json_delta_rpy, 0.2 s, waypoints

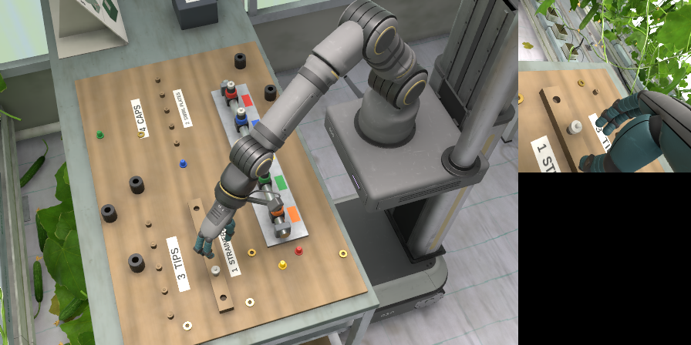R 539 226 94, -1 0 -100, 91 41 -1, 36, tips 13 15 105, 20 64 106, 6 63 106. Base. Camera 626 767 1135, -17 -54 -82, -95 30 0

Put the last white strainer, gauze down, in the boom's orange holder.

{"arm": {"position": {"x": 17.3, "y": 27.9, "z": -28.4}, "rotation": {"roll": -0.2, "pitch": -0.5, "yaw": 0.6}, "thumb": {"thumb_x": 0.2, "thumb_y": 0.6, "thumb_z": -0.4}, "index": {"index_x": 0.0, "index_y": 0.2, "index_z": 0.0}, "middle": {"middle_x": 0.0, "middle_y": 0.2, "middle_z": 0.0}}, "base": {"forward": 0.0, "left": 0.2, "turn_left": 0.0}}
